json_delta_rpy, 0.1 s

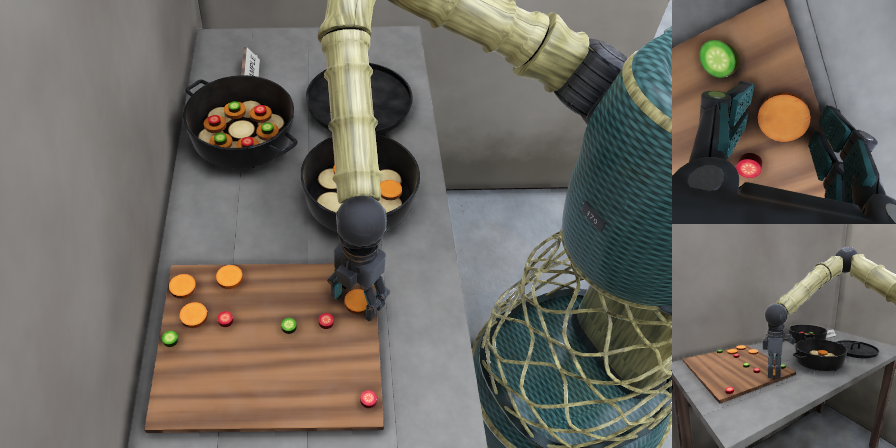R 637 -100 837, 0 0 -100, -46 89 0, 70. Base. Camera 993 575 1993, -26 -57 -78, -91 42 0

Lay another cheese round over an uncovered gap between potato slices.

{"arm": {"grip": 0.44}}
